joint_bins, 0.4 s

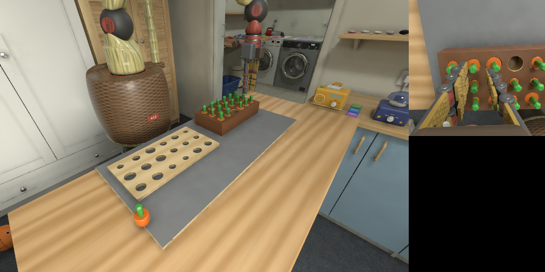R joints -34 13 41 85 1 41 30, 496 323 153, 0 1 -100, 5 -100 -1, 29. Torso joints 263. Camera 933 -354 419, -61 57 -55, 69 72 -2

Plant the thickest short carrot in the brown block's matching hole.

161 117 133 142 127 120 96 56 128
